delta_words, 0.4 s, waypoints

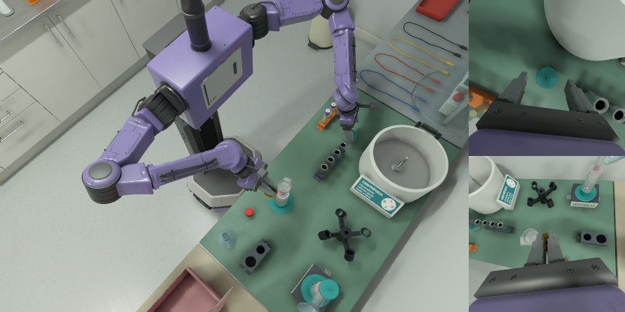R 54 950 314, 62 73 -28, -41 0 -91, 11. L 410 1135 632, 35 93 -15, -39 0 -92, 76. Base. Camera 1202, -6 91 42, 100 7 0

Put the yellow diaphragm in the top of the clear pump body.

R right 32 down 1 away 19 close 2 L right 0 tipaway 0 B500500500
